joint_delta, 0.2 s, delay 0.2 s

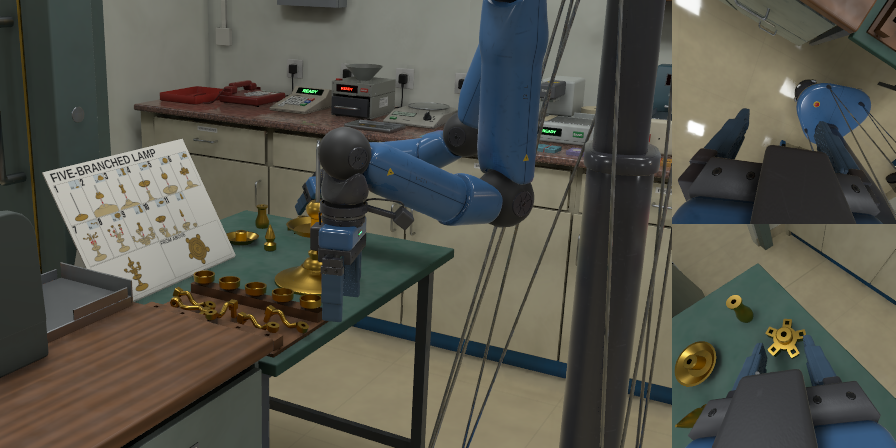R joints 19 12 66 -32 -37 44, 590 -463 72, 53 -52 -67, -70 -72 0, 54. L joints 46 -9 124 0 -115 -46, 277 419 186, 0 0 -100, 0 -100 0, 94. Torso joints 729. Base. Camera -34 1625 673, 25 -93 -28, -96 -26 2

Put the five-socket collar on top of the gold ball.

R516579333436582570500 L501500500500500499500 B500500500
